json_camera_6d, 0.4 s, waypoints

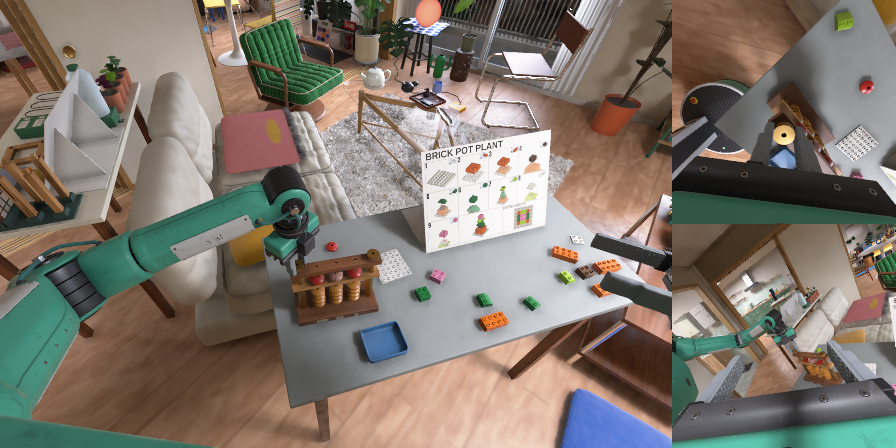R 337 46 406, -84 -34 41, 52 -33 79, 110. L -85 88 718, 0 68 73, 60 -59 54, 26. Base. Head 7 47. Camera 1551, 0 -68 -73
{"right": {"position": [0.337, 0.046, 0.406], "rotation": [0.133, -0.880, -0.456, 0.520, -0.330, 0.788], "gripper": 0.110}, "left": {"position": [-0.085, 0.088, 0.718], "rotation": [-0.803, -0.436, 0.406, 0.595, -0.591, 0.544], "gripper": 0.026}, "base": [0.000, 0.000, 0.000], "head": [0.122, 0.822]}

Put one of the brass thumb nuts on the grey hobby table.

{"right": {"position": [0.337, 0.046, 0.406], "rotation": [0.133, -0.879, -0.457, 0.521, -0.331, 0.787], "gripper": 0.110}, "left": {"position": [-0.085, 0.085, 0.716], "rotation": [-0.998, -0.044, 0.044, 0.062, -0.733, 0.677], "gripper": 0.000}, "base": [0.000, 0.000, 0.000], "head": [0.119, 0.823]}
